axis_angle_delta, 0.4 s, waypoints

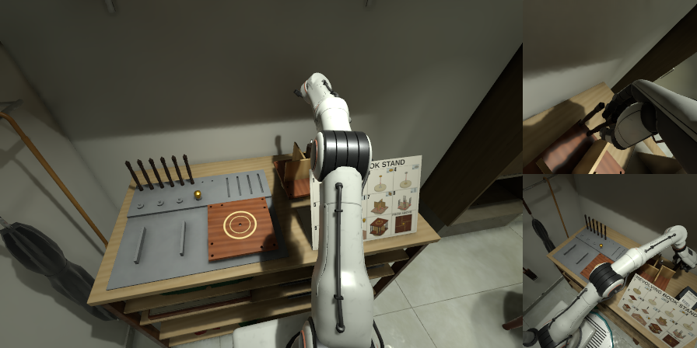R 794 -309 1015, 0 -1 -100, 35 -94 1, 21, tips 22 45 177, 34 87 178, 9 87 178, -14 58 92, -31 57 83. Base. Camera 24 139 1568, 72 -14 -67, -19 -98 0

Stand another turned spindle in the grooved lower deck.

position: -0.1 0.0 1.3; rotation: -0.10 -0.07 0.99 0.5; gripper: 2.6; thumb: 0.0 -0.4 0.0; index: 0.0 0.4 0.0; middle: 0.0 0.4 0.0; ring: 0.0 0.0 0.1; little: 0.1 -0.1 0.2
base: 0.0 0.0 0.0
